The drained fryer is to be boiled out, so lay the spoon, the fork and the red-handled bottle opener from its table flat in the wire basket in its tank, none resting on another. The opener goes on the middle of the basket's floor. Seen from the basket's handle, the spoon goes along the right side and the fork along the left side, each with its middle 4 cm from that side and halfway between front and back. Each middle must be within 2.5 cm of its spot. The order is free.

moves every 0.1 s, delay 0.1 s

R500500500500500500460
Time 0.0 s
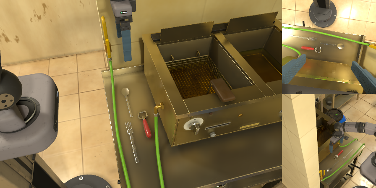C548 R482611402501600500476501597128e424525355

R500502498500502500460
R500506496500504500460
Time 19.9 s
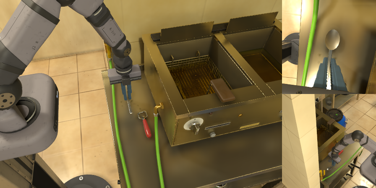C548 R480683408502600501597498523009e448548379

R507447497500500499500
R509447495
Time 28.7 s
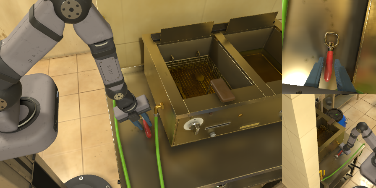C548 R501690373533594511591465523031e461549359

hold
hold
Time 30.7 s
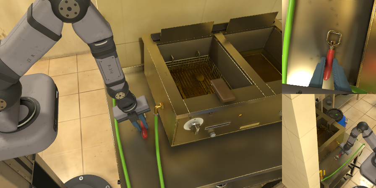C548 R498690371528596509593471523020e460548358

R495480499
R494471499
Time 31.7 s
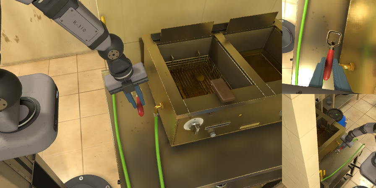C548 R495649372524597508594474525020e428526348

R516450510500499502500
R520452511500499502500
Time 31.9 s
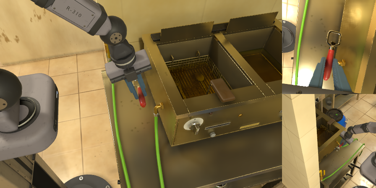C548 R497638374523597509594476525020e423524346

R527458513
R534465515500499501500
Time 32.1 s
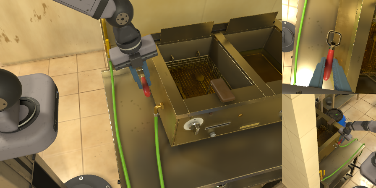C548 R501627376521597509594477526020e422524346

R542477517
R547489518500499499500
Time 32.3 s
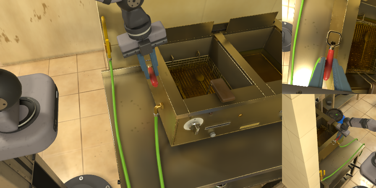C548 R508619379520598509594478526020e426525348

R549503518
R548514517
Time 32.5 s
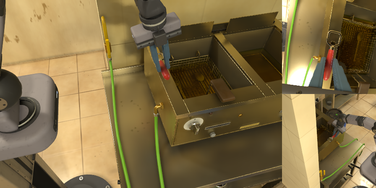C548 R518617383520598508594479527020e435528351

R545525516501499497500
R541532515
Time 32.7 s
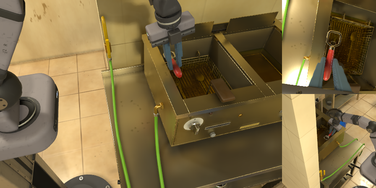C548 R528619387520598508594479527020e444534355

R536537514501500497500
R532542512501500497500
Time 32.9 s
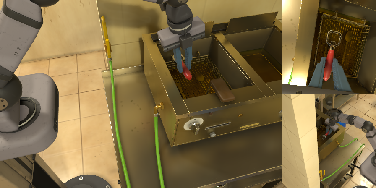C548 R536626390521597509593477528020e452540358

R528545511501499496500
R524547509
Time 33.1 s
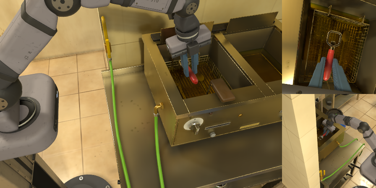C548 R543635393522597509593476528020e458547360

R518545507501500497500
R512543505501500497500
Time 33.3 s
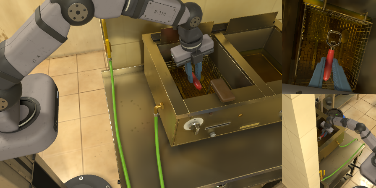C548 R548645395524597510592474528020e463554362

R507537503
R503532501500500498500
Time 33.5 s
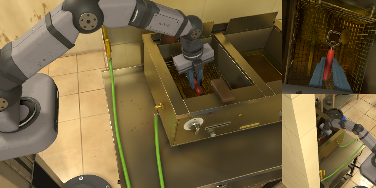C548 R551654396526596510592473528020e467559363

R501525500
R499520500
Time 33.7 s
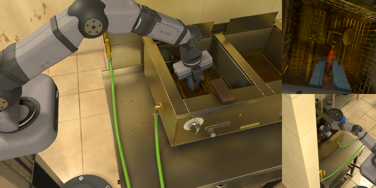C548 R552661397527596511592471528020e468562364

R499513500
R500508500
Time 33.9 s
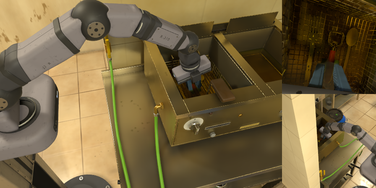C548 R552666397527596510592471528020e469564365

hold
hold
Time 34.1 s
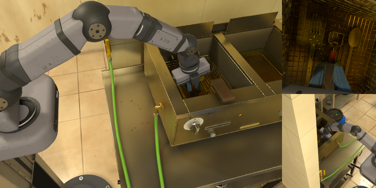C548 R552668397527596511592471528020e469565365

hold
R499501500500500500510
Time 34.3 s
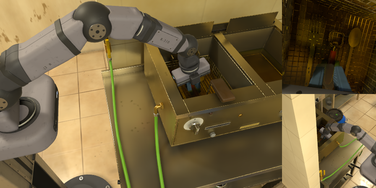C548 R552668397527596511591471528020e469565365

R500501500500500500507
hold
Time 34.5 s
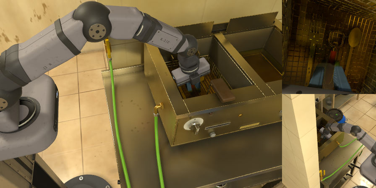C548 R552668397528596511591471528020e469565365

hold
R500496500
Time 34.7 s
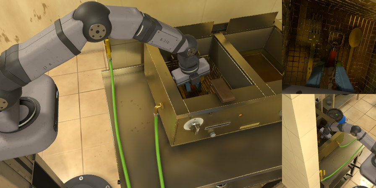C548 R552668397527596510591471528027e469565365

R499489500500500501500
R499480499500500502513
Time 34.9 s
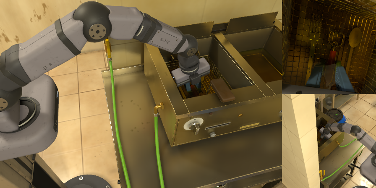C548 R552667397527596510592471528027e469564365

R499471498499500503500
R495463497498500505500
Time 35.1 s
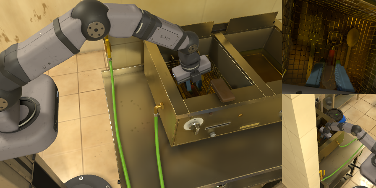C548 R552663397526596510592472528041e469563364

R490456496497500507500
R483453494497499509500
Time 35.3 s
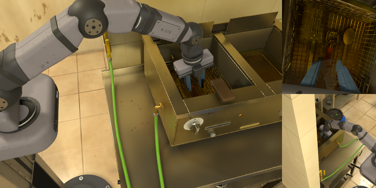C548 R551656396523597509593475528040e468561364

R478452492497499509500
R475454491497500508540
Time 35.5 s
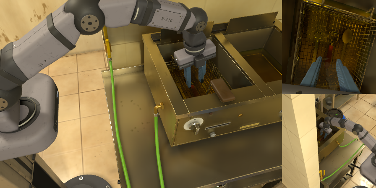C548 R547645395517598507594482529040e466558363

R474455491497500508540
R474459492497500508540
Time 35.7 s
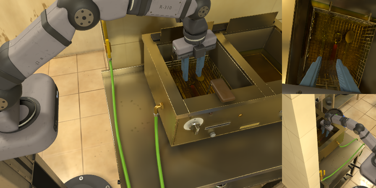C548 R542635393512599505595488529055e464554362

R477465493497500507540
R482474494498500505536
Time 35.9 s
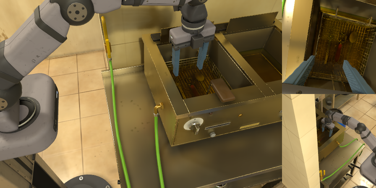C548 R537626391506600503595493530092e462551362

R487481495498500504500
R492489497
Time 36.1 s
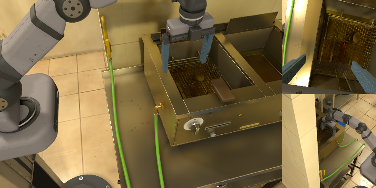C548 R533620389503600501595497530128e460549361

R497496499
R499500500
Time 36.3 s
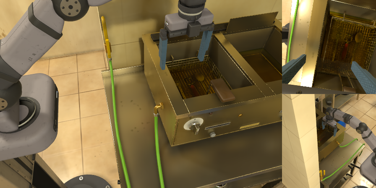C548 R531617389501600500596499530128e460548361

hold
hold
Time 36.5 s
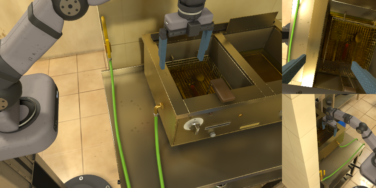C548 R531617389501600500596499530128e459548361

hold
hold
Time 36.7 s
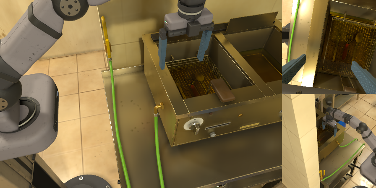C548 R531617389501600500596500530128e459548361

hold
hold
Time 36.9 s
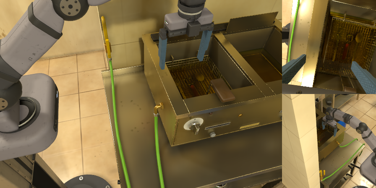C548 R531617389500600500596500530128e459548361

hold
hold
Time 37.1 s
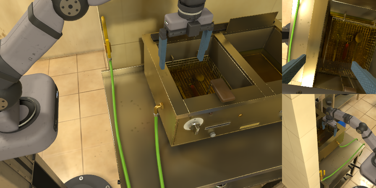C548 R531617389500600500596500530128e459548361

hold
hold
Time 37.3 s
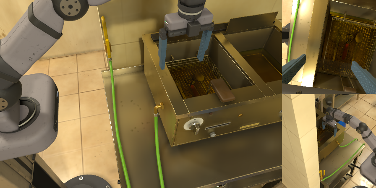C548 R531617389501600500596500530128e459548361

hold
hold
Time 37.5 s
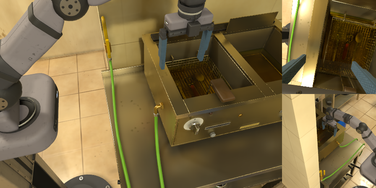C548 R531617389501600500596500530128e459548361

hold
hold
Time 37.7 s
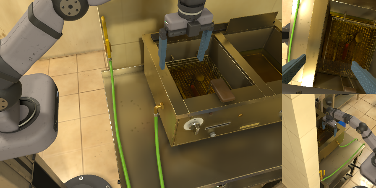C548 R531617389501600500596500530128e459548361

hold
hold
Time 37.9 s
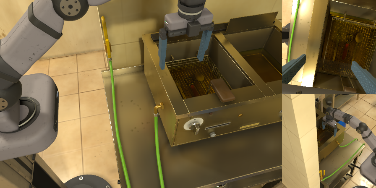C548 R531617389501600500596500530128e459548361

hold
hold
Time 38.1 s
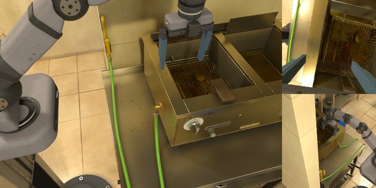C548 R531617389501600500596500530128e459548361

hold
hold
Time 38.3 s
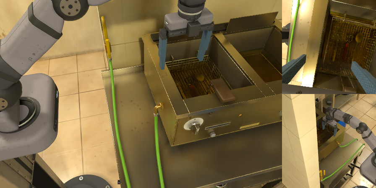C548 R531617389501600500596500530128e459548361

hold
hold
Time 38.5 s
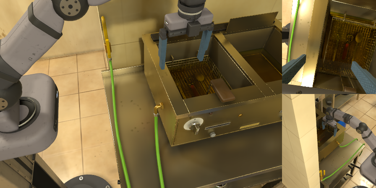C548 R531617389501600500596500530128e459548361

hold
hold
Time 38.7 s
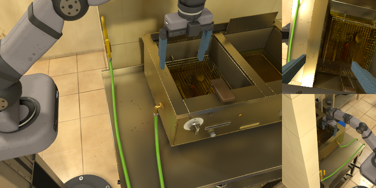C548 R531617389501600500596500530128e459548361

hold
hold
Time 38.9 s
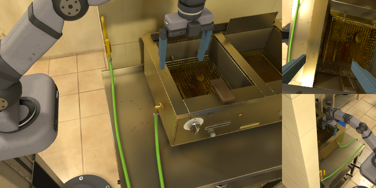C548 R531617389501600500596500530128e459548361

hold
hold
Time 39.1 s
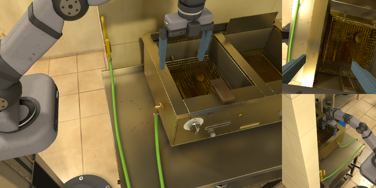C548 R531617389501600500596500530128e459548361

hold
hold
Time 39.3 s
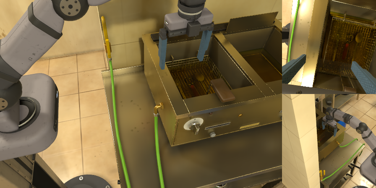C548 R531617389501600500596500530128e459548361

hold
hold
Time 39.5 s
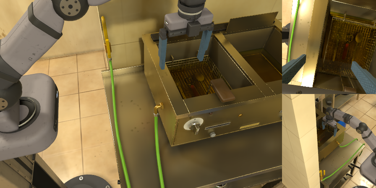C548 R531617389501600500596500530128e459548361

hold
hold
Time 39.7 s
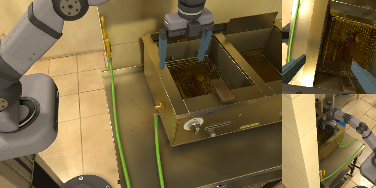C548 R531617389501600500596500530128e459548361

hold
hold
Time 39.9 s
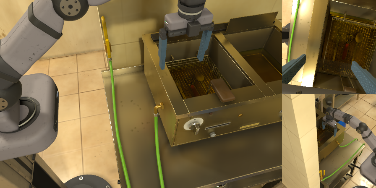C548 R531617389501600500596500530128e459548361

hold
hold
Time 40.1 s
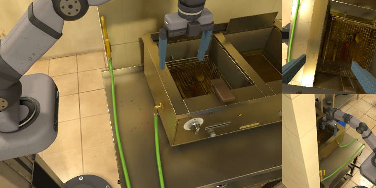C548 R531617389501600500596500530128e459548361

hold
hold
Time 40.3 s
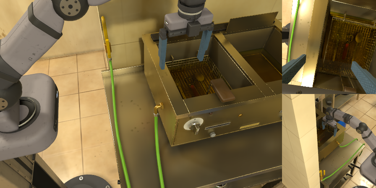C548 R531617389501600500596500530128e459548361

done
